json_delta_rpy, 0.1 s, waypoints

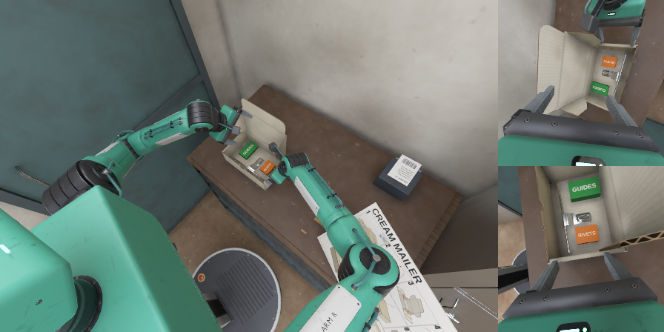R 536 185 105, -8 42 -90, 98 18 0, 89. L 504 329 294, 54 0 -84, -83 -14 -54, 102. Base. Camera 291 -153 1004, 18 43 -88, 78 -61 -14

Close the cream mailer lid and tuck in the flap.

{"right": {"position": {"x": -1.0, "y": -1.1, "z": -12.6}, "rotation": {"roll": -1.2, "pitch": -0.9, "yaw": -0.2}, "grip": 0.82}, "left": {"position": {"x": 29.2, "y": -9.4, "z": 27.1}, "rotation": {"roll": 0.5, "pitch": 0.7, "yaw": 0.3}}, "base": {"forward": -0.3, "left": -0.2, "turn_left": 0.0}}
